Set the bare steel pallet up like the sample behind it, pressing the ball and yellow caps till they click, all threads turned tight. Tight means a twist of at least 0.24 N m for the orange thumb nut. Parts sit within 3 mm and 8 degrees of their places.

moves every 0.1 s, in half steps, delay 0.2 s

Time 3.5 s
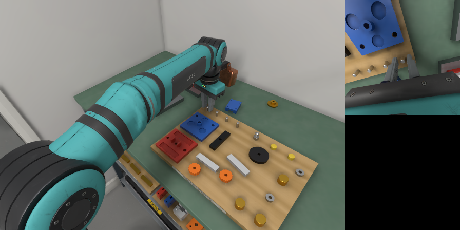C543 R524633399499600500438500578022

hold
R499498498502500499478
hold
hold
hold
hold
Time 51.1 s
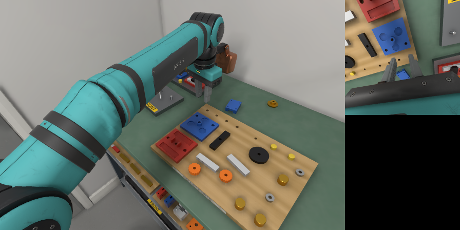C543 R521611386500600500438499578030

R608514417
R608516417
R608518417
R608520417
R607526418
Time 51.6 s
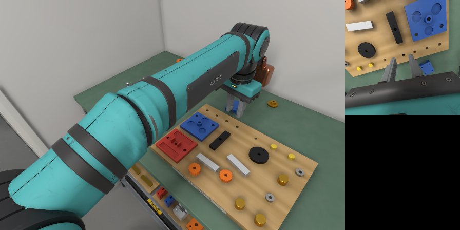C543 R547615367500600500438499578030

R600532423
R590536429
R570538446
R547538463
R524526482
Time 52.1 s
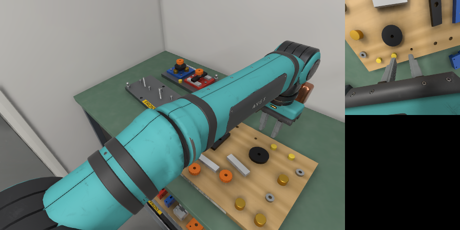C543 R568622352500600500438499578030

R509512492
hold
hold
hold
hold
R497498499
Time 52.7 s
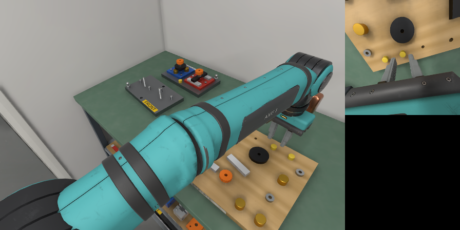C543 R571626349500600500438500578030

hold
R496498501
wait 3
R499514498
R499528498
R499538498
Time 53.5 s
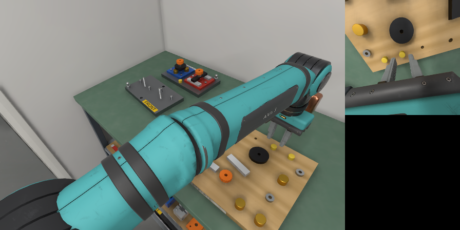C543 R570626350500600500438500578030

R499534498
R498526497
R499516498
hold
hold
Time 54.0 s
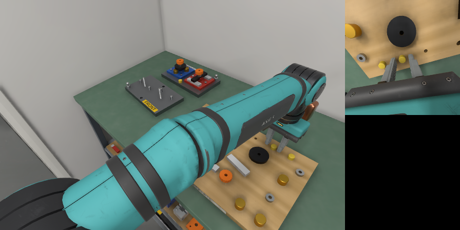C543 R570633349500600500438500578030

hold
R499498498500500500470
hold
hold
hold
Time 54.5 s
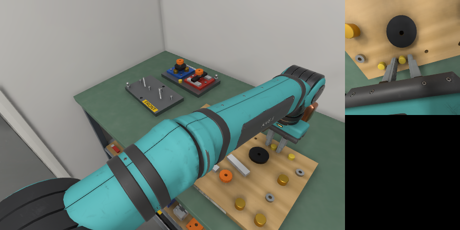C543 R571634349500600500438500578016

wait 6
R499480498
R495462503
R474446525
R448442552
R423450576
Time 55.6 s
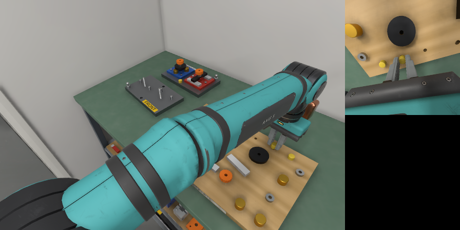C543 R570630350500600500438500578016

R411462589
R404472597
R403480599
R401484601
R401486601
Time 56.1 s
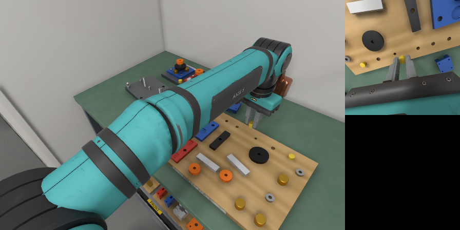C543 R551621369500600500438501578016

R401490601
R403492599
R403494599
R401494601
R401498601
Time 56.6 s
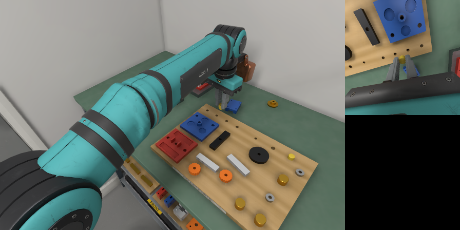C543 R530620391500600500438501578016

R400500599
R402502598
R402502598
R403506599
R403508599
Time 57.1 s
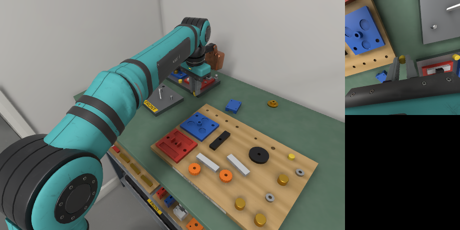C543 R509620413500600500438501578016

R403512599
R404516597
R406522593
R413530585
R434534566
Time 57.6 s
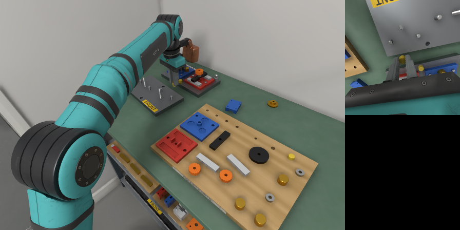C543 R488624435500600500438501578016

R455534545
R477524520
hold
hold
hold
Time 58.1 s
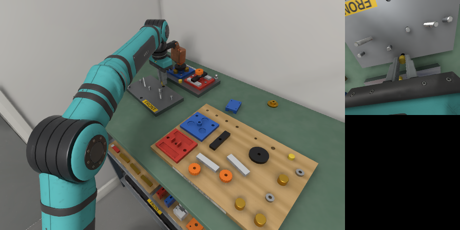C543 R479630445500600500438500578016

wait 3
R501496497
hold
hold
R501498497
R501502497
R501508497
R501512497
hold
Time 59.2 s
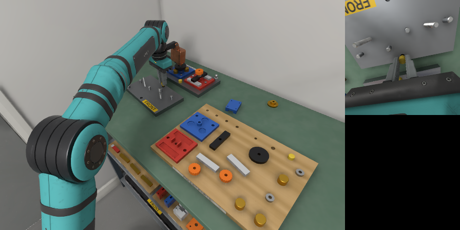C543 R479631445500600500438500578016

hold
R501502497
hold
hold
hold
